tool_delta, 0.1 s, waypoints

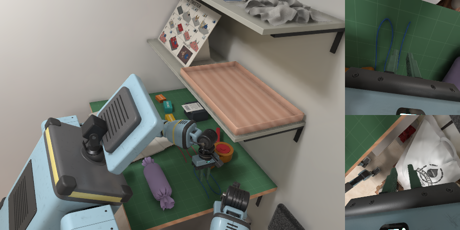R 266 940 663, 2 96 29, 100 0 -7, 26. L 215 982 912, 5 99 -12, -92 0 -38, 20. Base. Camera 1861, 4 58 82, 100 -7 0

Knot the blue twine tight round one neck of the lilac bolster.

R497502502499498501500 L505496505501498501500 B500500500
